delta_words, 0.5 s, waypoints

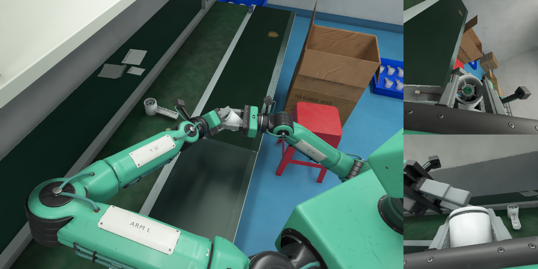R 85 668 677, -99 0 16, 16 -1 99, 54. L 83 642 675, 60 26 76, 63 -74 -24, 40. Camera 878, 2 75 67, 100 -2 0

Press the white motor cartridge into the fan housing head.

R left 9 up 9 near 1 tipaway 0 close 10 L right 20 down 15 near 2 tipnear 2 cw 2 close 1
